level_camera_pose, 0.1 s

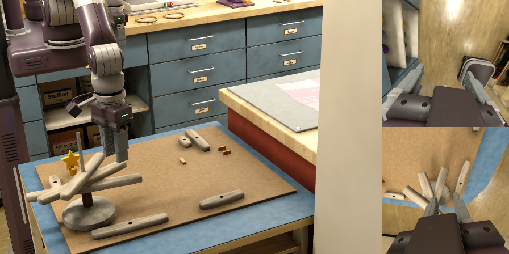R -202 560 1159, -1 100 0, 70 1 -71, 37. L -343 607 2370, 0 100 0, 39 0 -92, 94. Base. Camera 737, -2 40 92, 100 5 0
R449640540499600500570501429037 L414652843500600500539500408094 B500500500

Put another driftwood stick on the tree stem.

R457652534499600499556500417037
